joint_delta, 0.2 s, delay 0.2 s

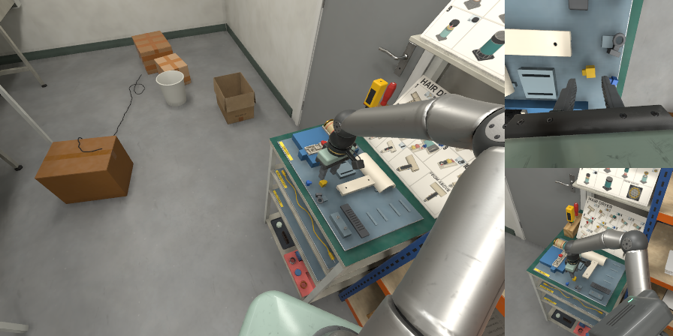R joints 17 46 43 101 -40 50 -6, 555 125 899, 0 0 -100, -76 65 0, 39. Torso joints 541. Camera 2 179 1546, 58 24 -78, 38 -92 0

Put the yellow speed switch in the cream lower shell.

R488535482501467471523500
